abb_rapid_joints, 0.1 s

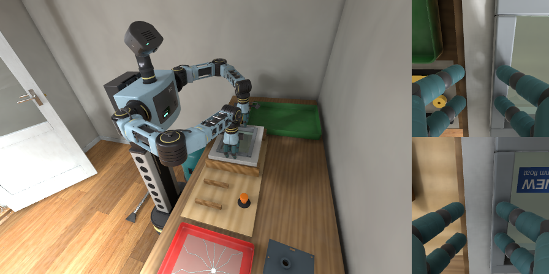R joints 90 27 -96 99 90 -84 -18, 451 -57 121, 0 0 -100, 0 100 0, 30, tips 19 -23 131, 19 23 131, -19 23 131, -19 -23 131. L joints 86 54 -91 109 -94 87 -35, 452 208 121, 0 0 -100, -1 -100 0, 30, tips 19 23 131, 19 -23 131, -19 -23 131, -19 23 131. Torso joints 734. Base. Camera 623 -715 756, -33 72 -61, 94 33 -11
T_ROB_R: MoveAbsJ [90.5,27.4,-95.5,99.2,89.6,-84.4,-18.4], vmax, fine, tool0;
T_ROB_R: g_MoveTo 30.4;
T_ROB_R: Set_thumb [18.6,-23.3,131.0];
T_ROB_R: Set_index [18.6,23.3,131.0];
T_ROB_R: Set_middle [-18.6,22.9,131.4];
T_ROB_R: Set_ring [-18.6,-23.2,131.0];
T_ROB_L: MoveAbsJ [86.2,54.0,-90.7,109.5,-93.6,87.2,-34.9], vmax, fine, tool0;
T_ROB_L: g_MoveTo 30.4;
T_ROB_L: Set_thumb [18.6,23.2,131.0];
T_ROB_L: Set_index [18.6,-23.4,131.0];
T_ROB_L: Set_middle [-18.6,-23.3,131.1];
T_ROB_L: Set_ring [-18.6,23.1,131.1];
Set_torso [733.6];
Set_base [0.0,0.0,0.0];

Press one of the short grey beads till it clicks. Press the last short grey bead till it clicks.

T_ROB_R: MoveAbsJ [89.7,27.4,-96.7,98.6,88.8,-83.2,-18.8], vmax, fine, tool0;
T_ROB_R: g_MoveTo 30.6;
T_ROB_R: Set_thumb [18.6,-23.3,130.9];
T_ROB_R: Set_index [18.6,23.4,130.6];
T_ROB_R: Set_middle [-18.6,22.8,131.4];
T_ROB_R: Set_ring [-18.6,-23.7,131.0];
T_ROB_L: MoveAbsJ [85.0,54.0,-91.4,108.8,-94.7,85.9,-35.3], vmax, fine, tool0;
T_ROB_L: g_MoveTo 30.2;
T_ROB_L: Set_thumb [18.6,22.8,130.9];
T_ROB_L: Set_index [18.6,-23.2,131.1];
T_ROB_L: Set_middle [-18.6,-23.3,131.4];
T_ROB_L: Set_ring [-18.6,22.9,131.2];
Set_torso [734.4];
Set_base [-0.2,0.1,0.0];
